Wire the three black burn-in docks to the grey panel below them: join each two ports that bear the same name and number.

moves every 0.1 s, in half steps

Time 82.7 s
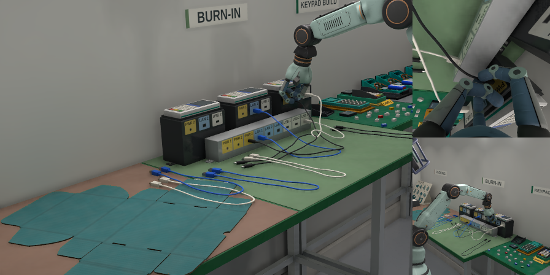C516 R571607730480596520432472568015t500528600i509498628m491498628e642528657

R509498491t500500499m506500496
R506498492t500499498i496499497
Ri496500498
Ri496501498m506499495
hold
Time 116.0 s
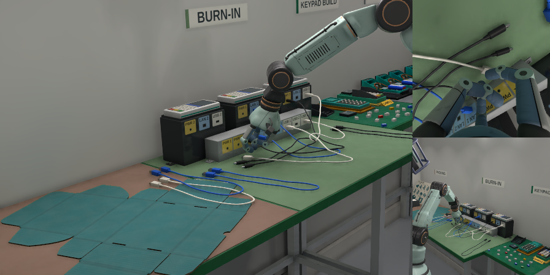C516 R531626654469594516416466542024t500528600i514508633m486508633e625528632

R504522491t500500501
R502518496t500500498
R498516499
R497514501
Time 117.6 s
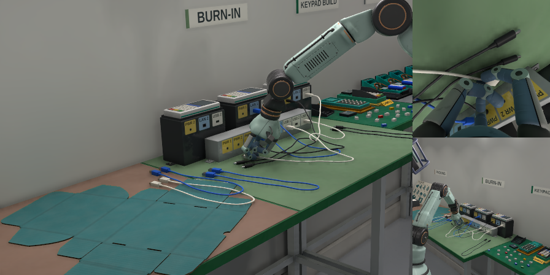C516 R530632654469594516416466543014t500528598i509502629m492503629e623530632

Rt500500501i491499493m509498493
hold
Rt500500502
Ri492500495m508499495
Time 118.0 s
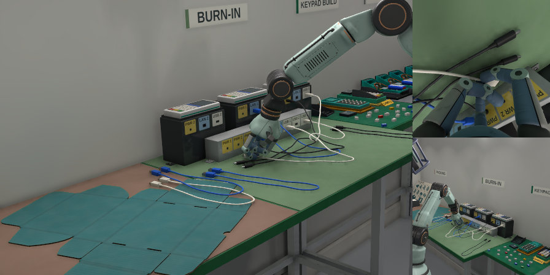C516 R530632654469594516416466543014t500528600i508502628m492502628e623530632

hold
hold
R500486500
R500470500
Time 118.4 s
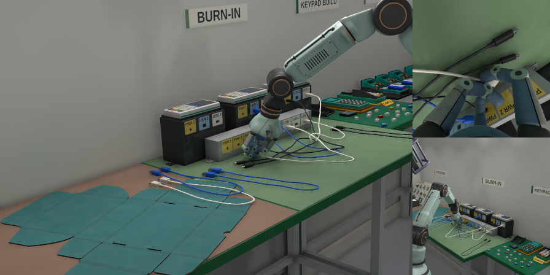C516 R530630654469594516416465543014t500528601i508502628m492502628e624529632

R504444502498502499500
R513426506498506499500
R535422514497510501500
R557430525497512501500
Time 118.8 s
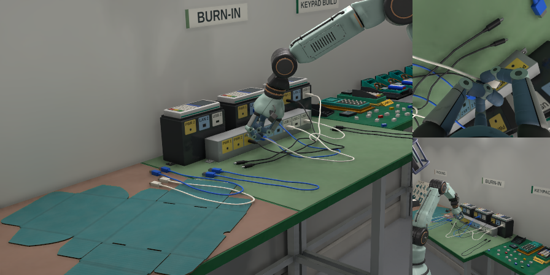C516 R536614656470594516419466547014t500528601i508502628m492502628e631523631

R577450534498514499500
R588470539498514499500
R592482544497514501500
R588488548497514501500
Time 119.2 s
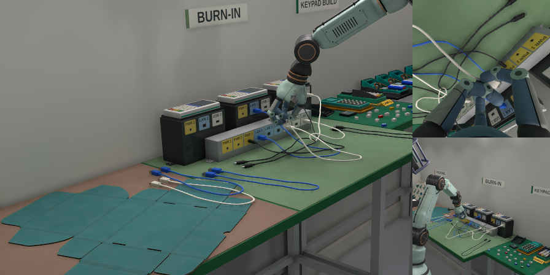C516 R555608665470594517425466556014t500528601i508502628m492502628e646513632

R576490563498514499500
R559488577496514498500
R531488590497514501500
R501488596497514501500
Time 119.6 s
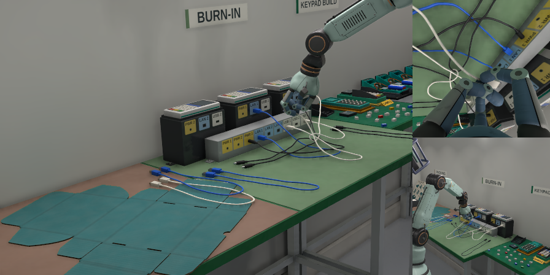C516 R565606682471594518431467565014t500528601i508502628m492502628e653511634

R480494593498512499500
R471498584500512500500
R471502570500510500500
R473508552500506500500
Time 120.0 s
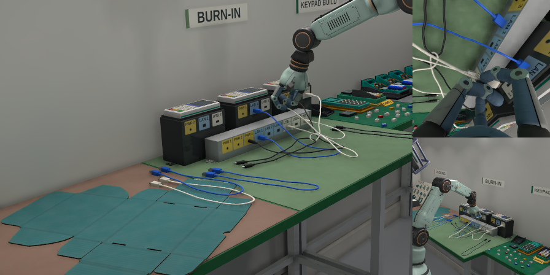C516 R559605699473595519436468570014t500528601i508502628m492502628e645517642

R477510535
R484508519
R492504507
R497502501501500503500
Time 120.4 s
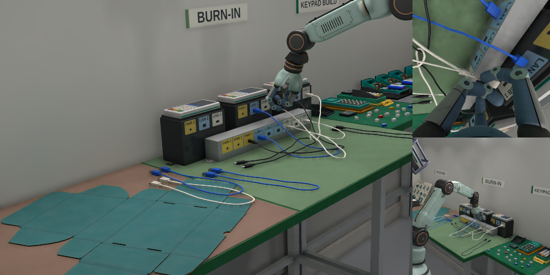C516 R556607703473594519437468570014t500528601i508502628m492502628e641521645

hold
hold
hold
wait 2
R497500507490500498500
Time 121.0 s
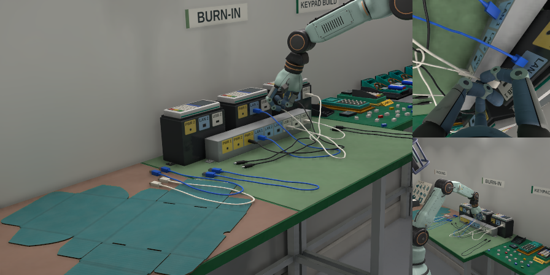C516 R556607703473594518437468571014t500528601i508502628m492502628e642521645

R492500512481498498500
R490502513477496498500
R490500511479496499500
R490500511486498498500
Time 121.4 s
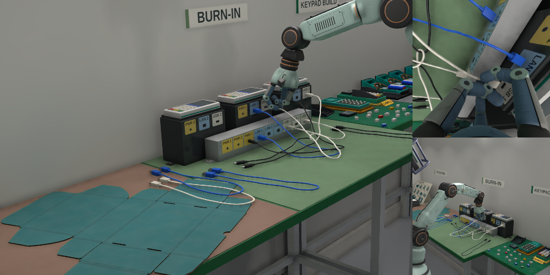C516 R554607705474597503435480573014t500528601i508502628m492502628e637526651

R490500513
R491502509
R492500507
hold
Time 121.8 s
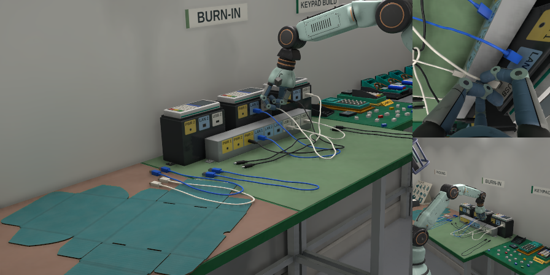C516 R553607707475597502435482573014t500528601i508502628m492502628e635530653

R496500503
hold
hold
R499500502
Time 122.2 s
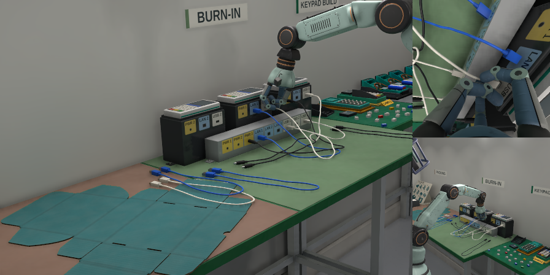C516 R552607707475597502435481573013t500528601i508501628m492502628e635530654

hold
hold
R496500505
R491500509502500501500
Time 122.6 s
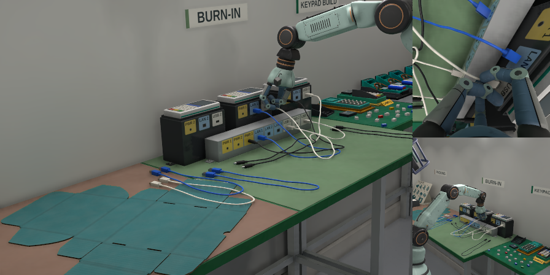C516 R552607707475597502435481573013t500528601i508501627m492501628e635531654

R489502510507500499500
R488502512513500495500
R487502514516498494500
R487502514516498494500
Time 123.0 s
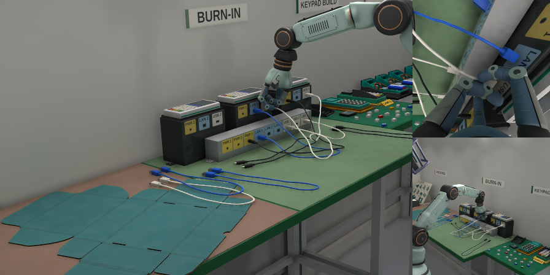C516 R551607709477597511433477571014t500528601i509497626m492497626e633531653

R484502515517498492500
R485502513516500494500t500500497
R488500512512500497500i492506498m508505498
Ri495504499
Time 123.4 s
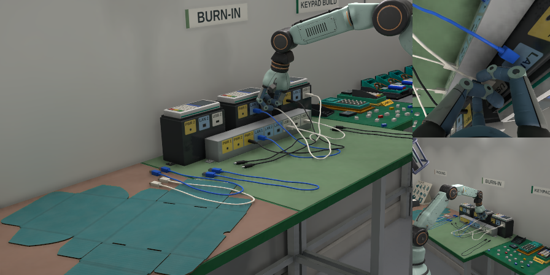C516 R550607711481596520432473568016t500528598i508495625m491495625e631532651

Rm505504499
Rt500500501
R493500506
R496498503
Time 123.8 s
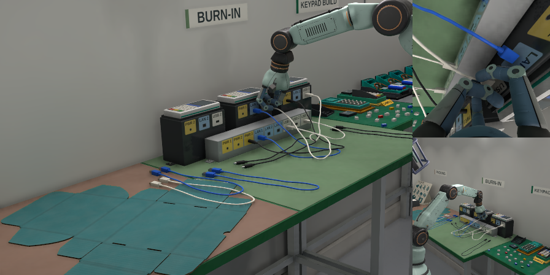C516 R549607711481596520432472568017t500528599i508494625m491494625e631532651

R501498498
R504498495
R506498492t500500502
R509498491t500499499
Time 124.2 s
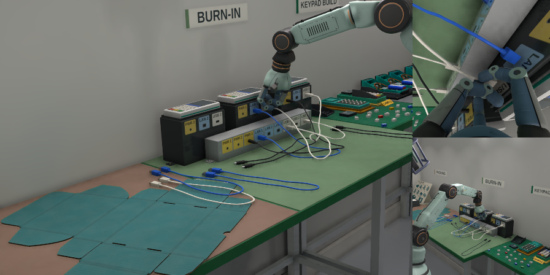C516 R551607709481596520432472568014t500528600i508499627m491499627e633530650

R509498491i494500497m506500497
Ri494498495m506499496
R504500495m506499496
Ri494498495
hold
R504498497t500491515i503505505m497505505
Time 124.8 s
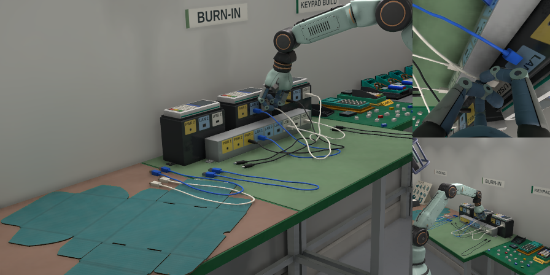C516 R551607709481596520432472568013t500527598i508501628m491501628e634529650

R504488495t500464533i507508506m493508506
R507474490500498500500t500460530i508509505m493509505
R513464482500494500500t500470518i505505502m496505502
R522462473500486500500t500486506i501501500m499500500
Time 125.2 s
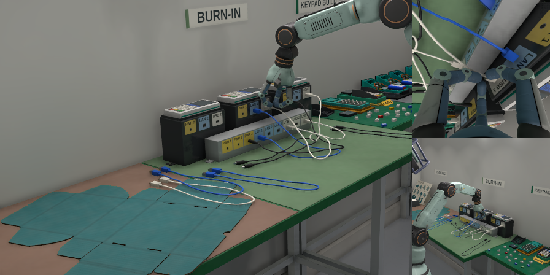C516 R553602706480596520431472567015t500489631i515510634m485510634e636526648

R528470465500478500500i499499499m501498499
R528482460501470503500
R529492458501468503500i499499499
R530496459500468500500
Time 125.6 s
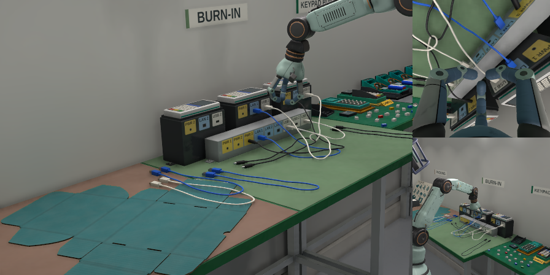C516 R559598698475596516419471551017t500484633i514509633m486508633e645517642

R529500458500466500500
R529504458499466502500
R529504456499468502500
R529504458499468502500
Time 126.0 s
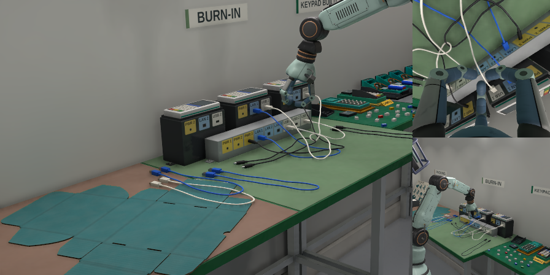C516 R565598689471595510410469530016t500484633i514508632m486508633e652512638

R529506458499466502500
R529506458499466502500
R529506458499468502500
R529506458499468502500
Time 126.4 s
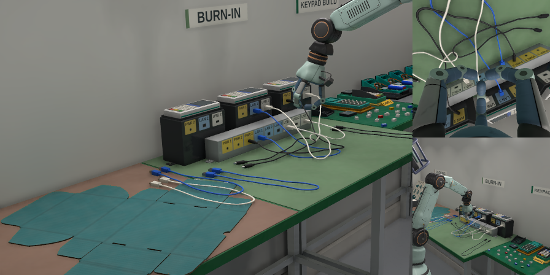C516 R571600679468595503406468506016t500484633i514508632m486508633e658508634

R529506458499466502500
R529506458500466500500
R528506460500468500500
R527504462497470501500
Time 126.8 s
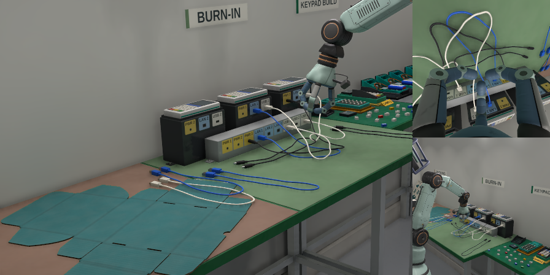C516 R578601670467594495407467483016t500484633i514508632m486508633e664506631

R521504470497476501500
R514504480499484502500
R506502492500492500500
hold
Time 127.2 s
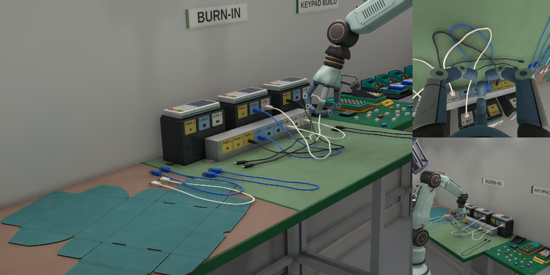C516 R581602665467594490411466471016t500484633i514508632m486508633e666505629

hold
hold
B500503500
B501507500
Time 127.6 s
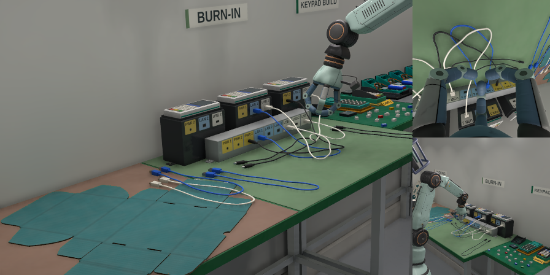C516 R581602665468594490411466471016t500484633i514508632m486508633e666505629

B503513500
B505519500
B506523500
B507527500
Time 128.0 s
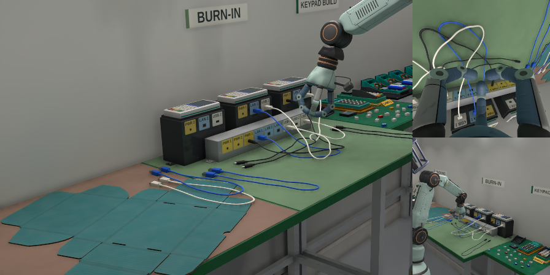C516 R574602661468594490410466471016t500484633i514508632m486508633e659505625

B507531500
B508533500
R499500497 B508534500
B509536500
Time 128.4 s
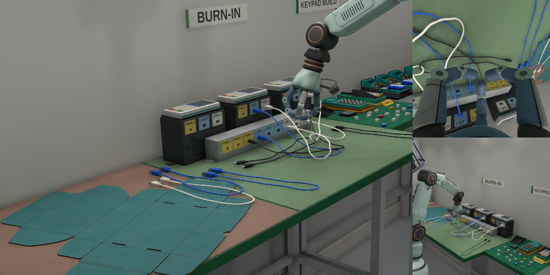C516 R562602653468594490410466471016t500484633i514508632m486508633e647505618

B509537500
B509536500
B508534500
B508532500
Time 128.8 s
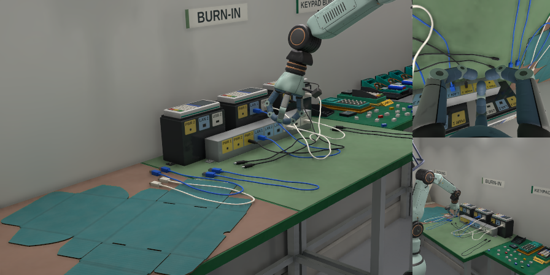C516 R548602645468594490410466471016t500484633i514508632m486508633e633505609

B507529500
B507527500
B506522500
B504518500
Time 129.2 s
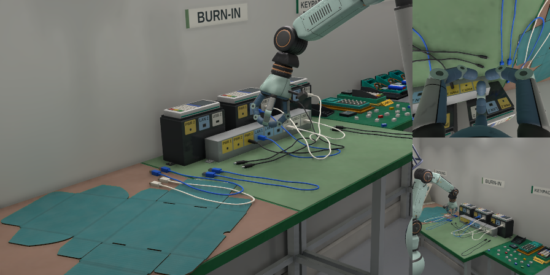C516 R537602639468594490410466471016t500484633i514508632m486508633e622505603

B503513500
B502508500
hold
hold
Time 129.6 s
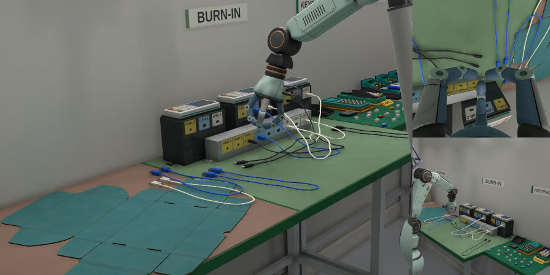C516 R534602637468594490410466471016t500484633i514508632m486508633e619505601

hold
R500500500
hold
hold
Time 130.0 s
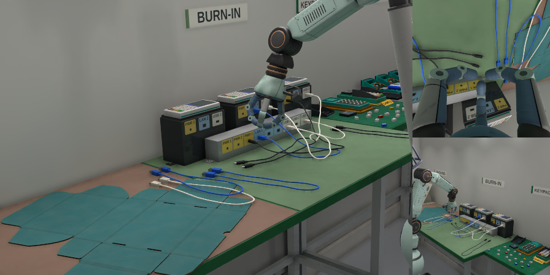C516 R534602637468594490410466471016t500484633i514508632m486508633e619505601

R492506507
R483514516
R469526527
R458536538
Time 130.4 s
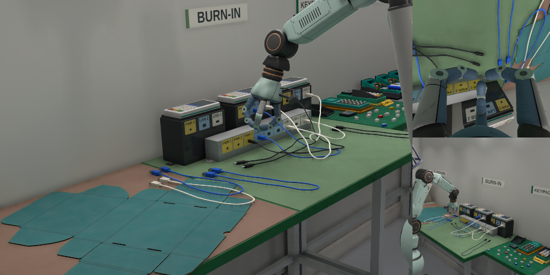C516 R530605640468594490410466471016t500484633i514508632m486508633e615507604

R453550542
R458554538
R472552527
R484548515
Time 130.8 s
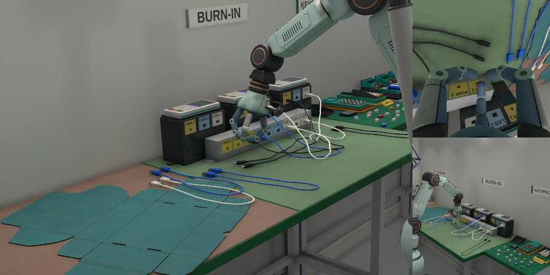C516 R522616648468594489410466471016t500484633i514508632m486508633e603514612

R495534506
R499522502
R500510500
R500504500
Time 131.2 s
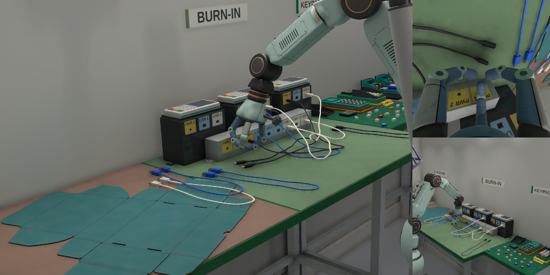C516 R521621649468594490410466471016t500484633i514508632m486508633e601516614

hold
hold
Rt500507503
Rt500506504
Rt500512496
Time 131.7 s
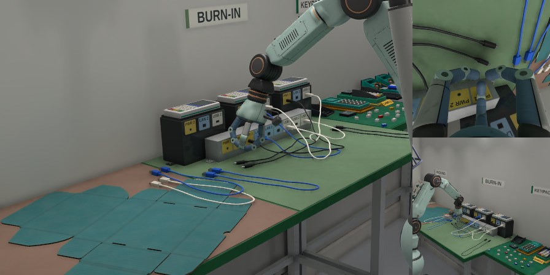C516 R521621649468594490410466471013t500490636i514508632m486508633e601516614

Rt500514492
Rt500514492
Rt500513491
Rt500512490
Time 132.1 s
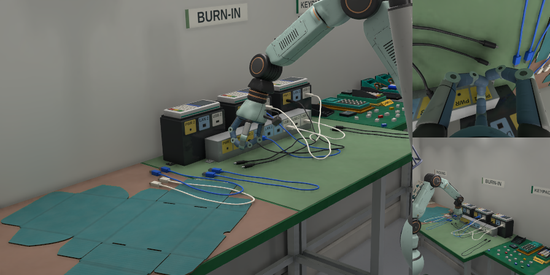C516 R521621649468594490410466471010t500507625i514508632m486508633e601516614

Rt500512490
Rt500511489
Rt500510488
Rt500509488
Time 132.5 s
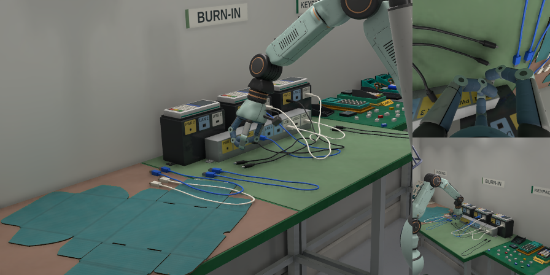C516 R521621649468594490410466471020t500521610i514508632m486508633e601516614

Rt500508488
R501502498
R506508496500502500500
R511516496t500501498
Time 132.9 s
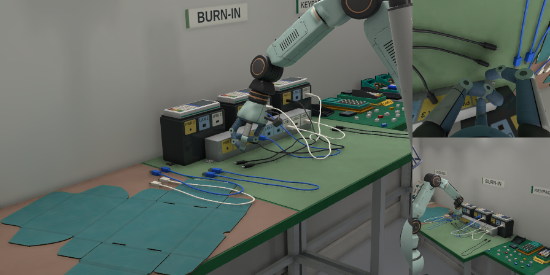C516 R522622648468594490410466472024t500528601i514508632m486508633e601516614

R513522495499504502500
R514524493t500500501
R512524493500504500500
R510522494
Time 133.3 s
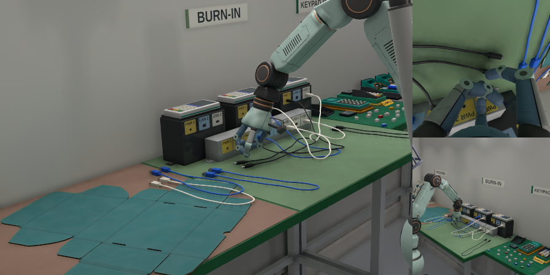C516 R524627647467594491410466474024t500528601i514508632m486508633e601516614

R504520495498502499500t500499497
R501518498t500499498
R498516499t500499498
R496510498t500500499
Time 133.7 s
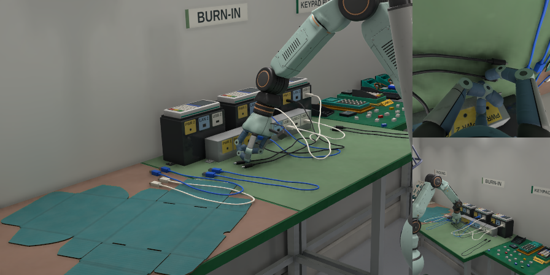C516 R525631647467594490409466475023t500527599i514508632m486508633e600517615

R496506498
R498504499t500501500
Rt500501501
Rt500501502
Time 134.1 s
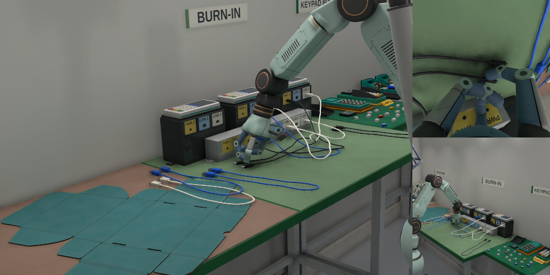C516 R524632646467594490409466475024t500528599i514508632m486508633e599517615

Rt500500502
hold
Rt500499498i495497501m505497501
Rm506497500
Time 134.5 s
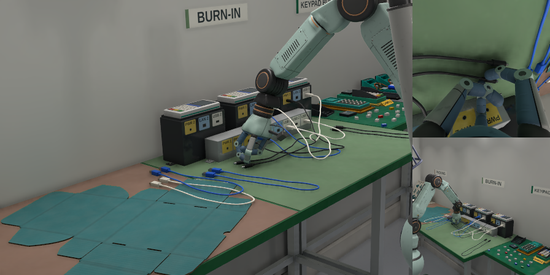C516 R524632646467594490409466475021t500527599i512507633m488507634e599517615

Ri492495494m508495494
Ri492495493m508495493
Ri492495493m508496493
Rt500500501i491497493m509498493
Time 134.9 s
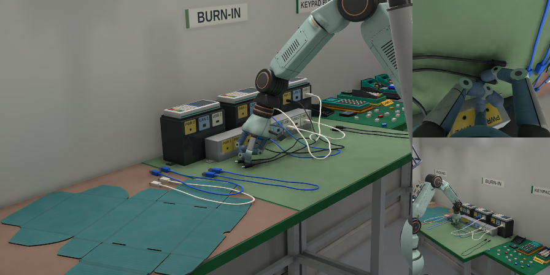C516 R524632646467594490409466475014t500527598i509502630m492502630e599517615

Rm510500493
Rt500501502i491499494
Rt500501502m508500495
Ri492500495
hold
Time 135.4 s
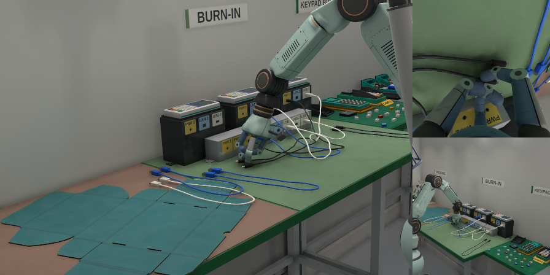C516 R524632646467594490409466475015t500528601i509502630m492502630e599517615

hold
R500486500
R499470502500502500500
R505452503500508500500
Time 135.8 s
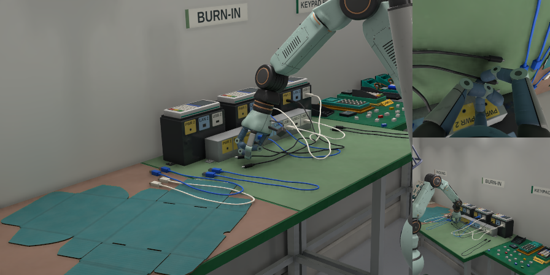C516 R524627647467594491409466476015t500528601i509502630m492502630e600516614

R513442506501516498500
R524444509501524498500
R535454514501532498500
R542466518501534498500
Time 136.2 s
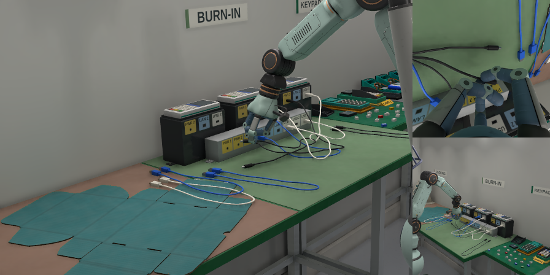C516 R530617649467594498406467495015t500528601i509502630m492502630e608511609

R548472520501534498500
R550480521501534498500
R550482526501536498500
R545484532499534497500
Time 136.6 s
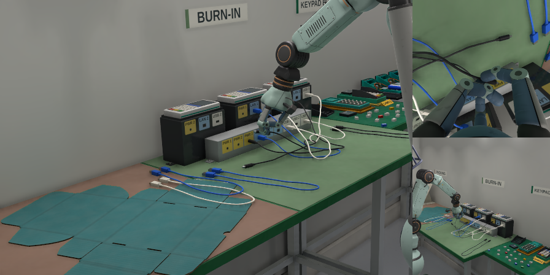C516 R541612655468594506407467519015t500528601i509502630m492502630e616507605

R539482539499534497500
R525480545499534497500
R511480552501534498500
R497482554501534498500
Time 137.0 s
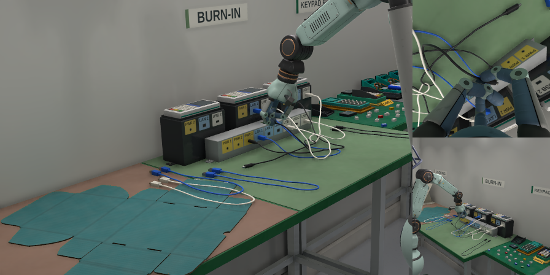C516 R546608665472595514415468542015t500528601i509502630m492502630e618506604

R484484552501534498500
R477486553499536497500
R473490552501534498500
R472498549501528498500
